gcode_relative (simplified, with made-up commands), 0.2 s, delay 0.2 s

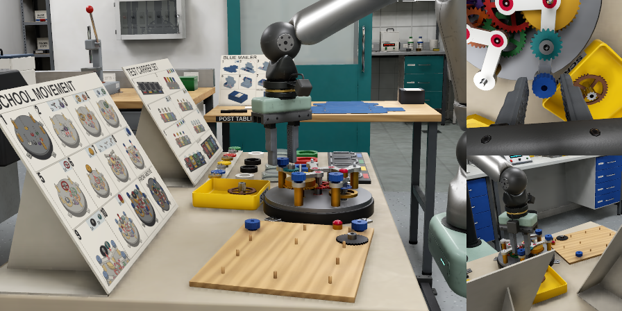R 462 147 90, -1 0 -100, 82 57 0, 34. Base. Camera 410 1383 337, 12 -97 -19, -99 -12 -2

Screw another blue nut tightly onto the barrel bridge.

G91 G1 X-0.1 Y-0.3 Z-0.9 A0.0 B0.0 C1.9 S0.3
